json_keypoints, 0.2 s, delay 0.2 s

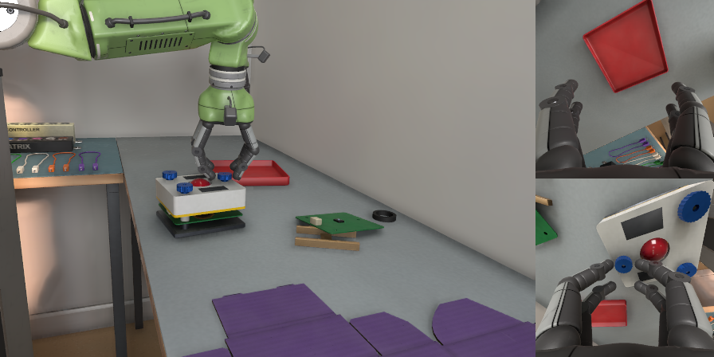R 387 143 92, -9 18 -98, -90 -43 0, 29, tips 19 -23 147, 18 22 147, -18 22 146, -18 -21 146. L 298 444 171, 0 0 -100, 0 -100 0, 126, tips 18 74 147, 18 -74 147, -18 -74 147, -18 74 147. Base. Camera 632 -545 270, -22 94 -26, 97 24 4
{"right": {"points": [398.1, 121.4, 209.2, 409.1, 153.7, 91.6, 365.0, 132.7, 91.8], "thumb": [18.5, -22.5, 146.8], "index": [18.4, 22.3, 146.7], "middle": [-18.4, 22.0, 146.5], "ring": [-18.4, -21.4, 146.4]}, "left": {"points": [298.0, 444.5, 290.6, 297.8, 371.4, 170.6, 297.8, 517.5, 170.5], "thumb": [18.4, 74.0, 146.6], "index": [18.4, -74.1, 146.5], "middle": [-18.4, -74.1, 146.5], "ring": [-18.4, 74.1, 146.5]}, "base": [0.0, 0.0, 0.000]}

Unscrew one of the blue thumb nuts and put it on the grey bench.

{"right": {"points": [391.2, 122.3, 209.5, 423.0, 131.7, 91.8, 382.5, 155.2, 92.0], "thumb": [18.5, -20.9, 146.8], "index": [18.4, 20.6, 146.6], "middle": [-18.4, 21.1, 146.4], "ring": [-18.4, -21.3, 146.3]}, "left": {"points": [298.1, 444.8, 290.0, 297.9, 371.7, 170.0, 297.9, 517.8, 170.0]}, "base": [-0.1, 0.0, 0.000]}
